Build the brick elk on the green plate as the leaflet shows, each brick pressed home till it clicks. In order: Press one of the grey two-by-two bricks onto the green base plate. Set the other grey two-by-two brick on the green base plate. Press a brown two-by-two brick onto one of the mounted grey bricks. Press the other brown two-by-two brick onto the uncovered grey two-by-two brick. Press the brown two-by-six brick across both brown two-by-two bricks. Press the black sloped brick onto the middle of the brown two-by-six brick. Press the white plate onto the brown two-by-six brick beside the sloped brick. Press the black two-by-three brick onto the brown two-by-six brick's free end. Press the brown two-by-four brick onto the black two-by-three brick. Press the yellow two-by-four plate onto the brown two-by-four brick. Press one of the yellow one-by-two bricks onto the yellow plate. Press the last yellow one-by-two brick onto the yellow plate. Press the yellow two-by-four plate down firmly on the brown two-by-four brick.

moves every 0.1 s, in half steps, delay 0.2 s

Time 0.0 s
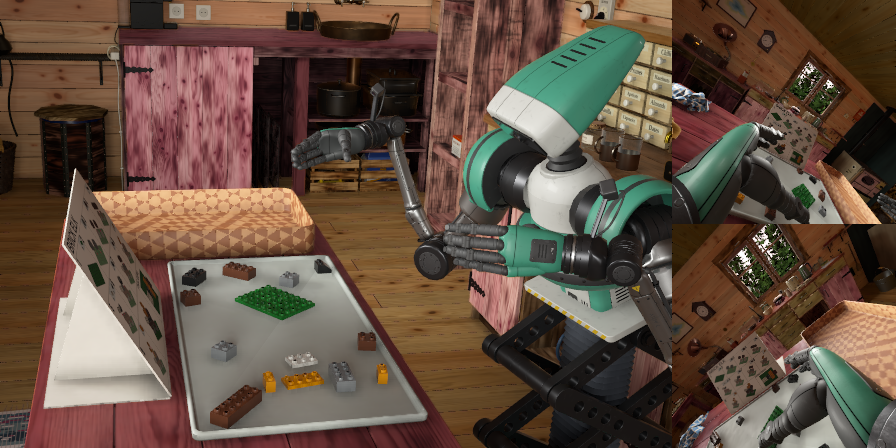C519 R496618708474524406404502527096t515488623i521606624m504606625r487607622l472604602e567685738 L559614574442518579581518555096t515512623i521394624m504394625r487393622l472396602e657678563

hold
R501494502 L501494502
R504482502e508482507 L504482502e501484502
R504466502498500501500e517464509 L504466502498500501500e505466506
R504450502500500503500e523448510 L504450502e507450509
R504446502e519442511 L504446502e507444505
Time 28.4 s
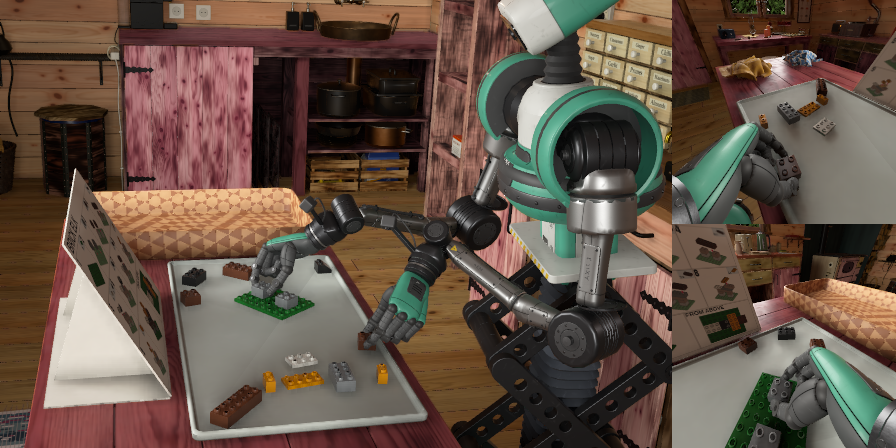C519 R469673653463582456424500565014t516527624i516567625m507545562r490542556l478542551e579651701 L521675605442582500501500600018t516477624i515431626m506457574r490460566l478461559e605654570

R502528499 Lt500488497i501513496m500500498r500500498l501500498
R500532500 Lt501480494i503520493m500500497r500500497
Lt502477493i504521492m500500497l501500497
Lt502477493i503522493m500500497r500500497
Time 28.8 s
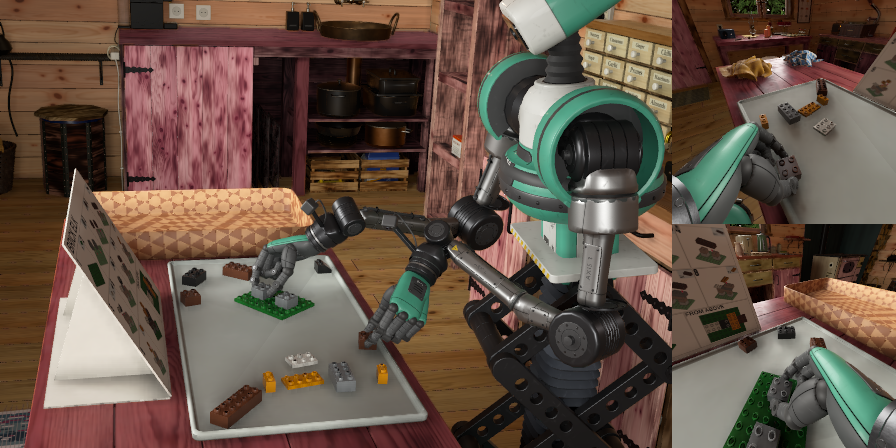C519 R469674653462581456423499564014t517528623i516568625m507545562r490542556l478542551e580651701 L521675605442582500501500600015t515475624i515434625m506457573r490460565l479461558e605654570

Lm500500497r500500497l501500498
Lm500500497r500500497l500500498
Lm500500497r500500497l500500498
hold
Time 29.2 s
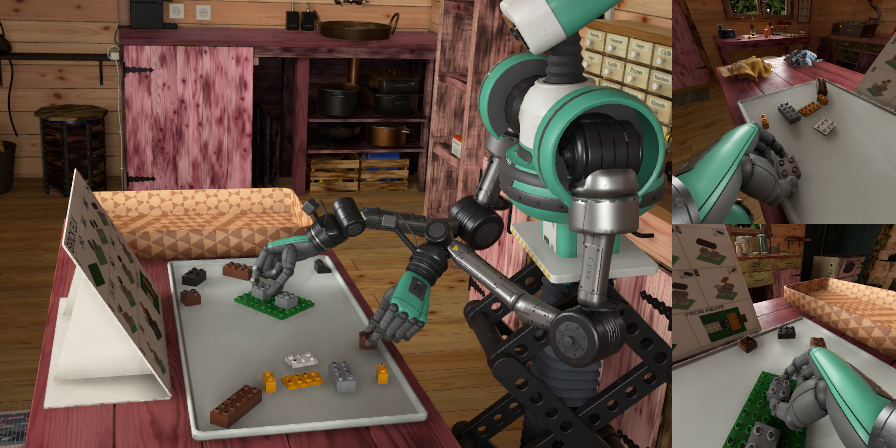C519 R469674653462581455423499564014t518527623i516568625m507545562r490542556l478542551e580651701 L521675605442582500501500600014t515474624i515434625m506456569r490460561l479461555e605654570

L494502499m500500497r500499497l500499498
L492502499
Li504522492m500500497l500499498
Lm500499498r499499498
hold
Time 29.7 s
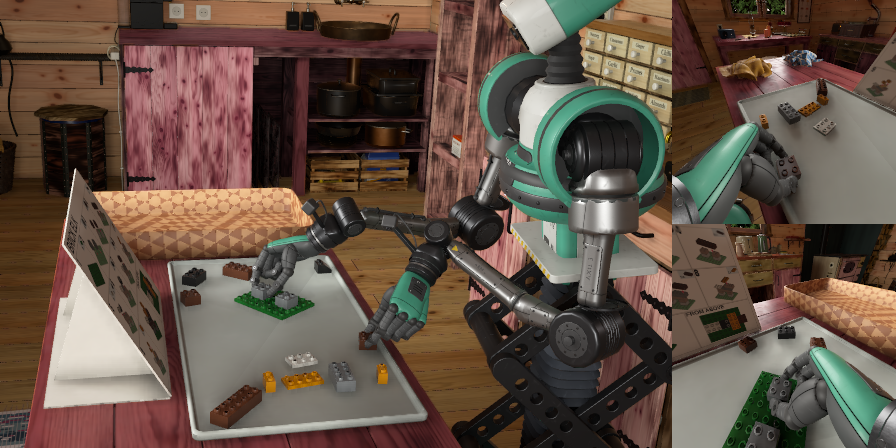C519 R469674653462581455423499564014t518527623i516568625m507545562r490542556l478542551e580651701 L521675604442582500501500600014t515474624i515434625m506456565r490459558l479460553e605654570

hold
R499518498 Lr500498499l500499499
R499508498t500516496i502483495r500501500
R499502498t500505499i501494499
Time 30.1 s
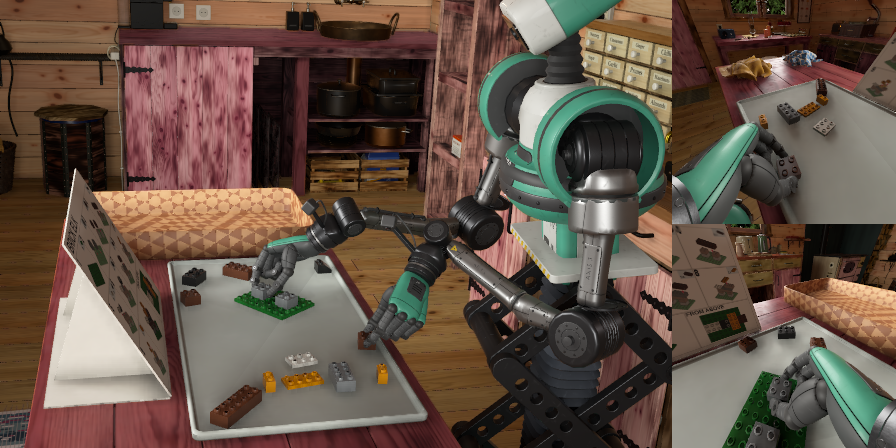C519 R469674653462581455423499564014t518527623i516568625m507545562r490542556l478542551e580651701 L521675604442582500501500600015t515475624i515434625m506455563r490458556l478459551e605654570

R499502498t501500500i500501500r500499500
R499500498t501499500r500499500
R500498500t501499500i500502500
R500494500t500498500i500502500 L500496500
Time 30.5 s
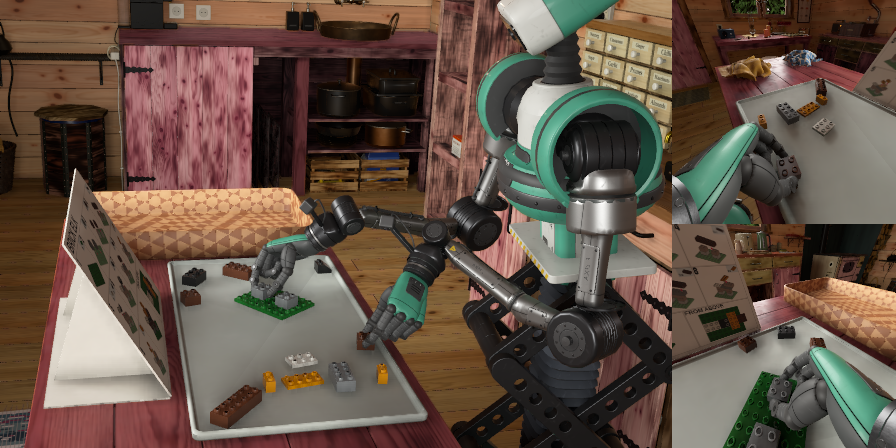C519 R469673653463582456424500564016t517526624i516569625m507545562r490542556l478542551e579651700 L520675604442582500501500600015t515475624i515434625m506455563r490457556l478458551e605654570

R500486500t500495500i500505500m500499502r500500501l500499501 L498488501
R500478500t498494500i499504500m500499505r500498503l501498503 L490476510500504500500
R500470503t498496501i499502500m500499506r500499506l501498505 L479470519500508500500
R498462517500502500500t498496501i499503500m500500506r500499504l500499503 L462468535500518500500
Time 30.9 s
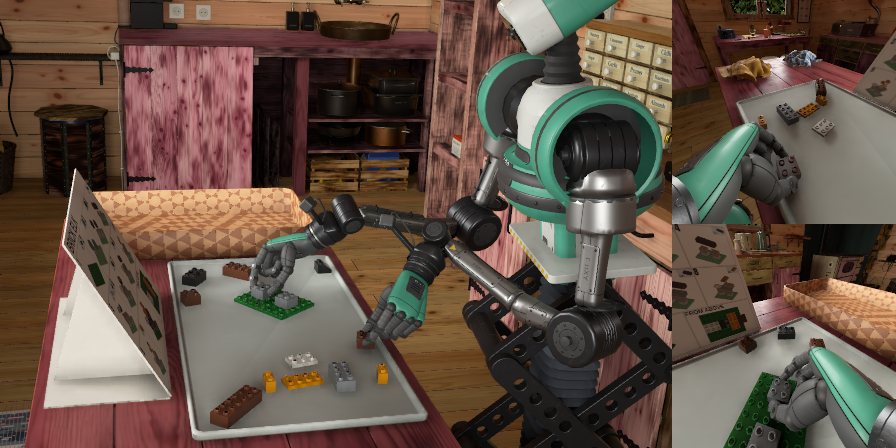C519 R469671653463582457424500565022t517522624i516573626m507545564r490541557l478541552e579651700 L520674605443582501501500600015t515475624i515434625m506455563r490457556l478458551e604654571

R496454534498504501500t499497500m500500506r500500503l500500502e492494522 L445470550500530500500
R494454561498506501500m500500505r500500502l500500502 L434472559500536500500
R493454585497506502500r500500502 L429474566502538499500
R491456596497508502500r500500502 L428478567502540499500e441490516
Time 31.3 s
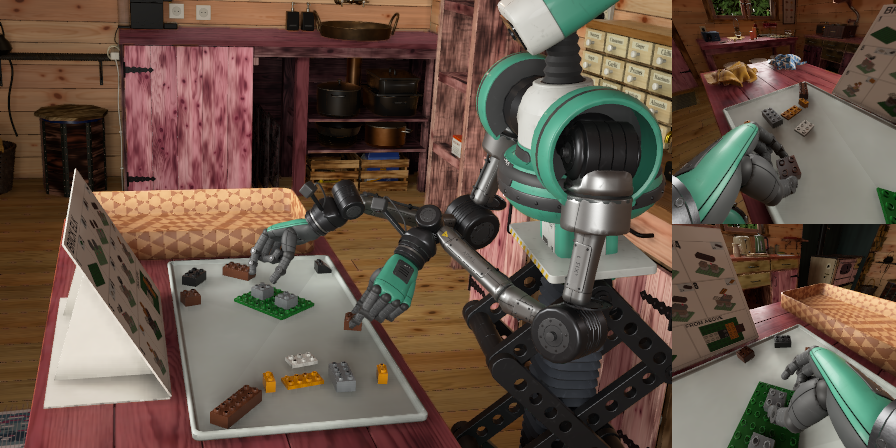C519 R469663658462582457425500566028t515517624i515576625m507544572r490540562l478539556e578650704 L511667613443582509516500599015t515475624i515434625m506455563r490457556l478458551e595654575

R493462597497508502500r500500502l500500502 L426482568500540500500e439488513
R494470586497508502500r500500502 L425488566501540502500e441486513
R494476573497506502500 L428492567503538500500e448484515
R495482552498504501500m500500501l501500501 L436498558503534500500
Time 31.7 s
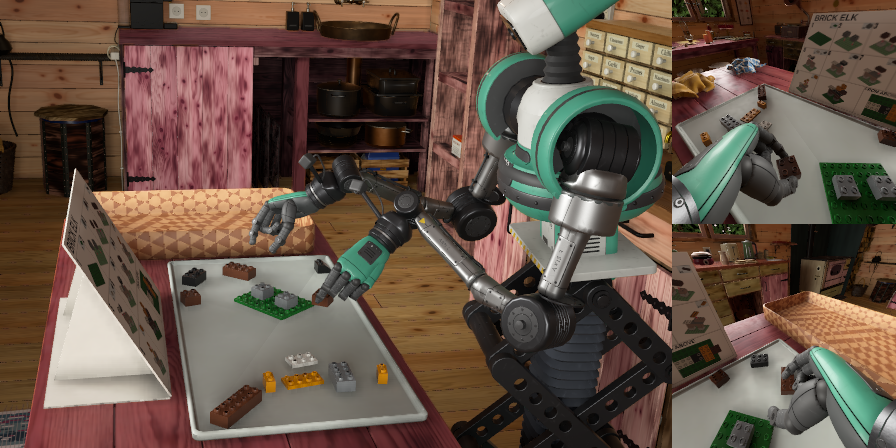C519 R467655677458580457428500570029t515517624i515577625m507544574r490540565l478539558e579648713 L496663628449582524543500591015t515475624i515434625m506455563r490457556l478458551e583651578

R497488535 L447504549500530500500
R498496517500502500500 L465514533500522500500
R499498506 L479516519503512500500
L491512507503506500500
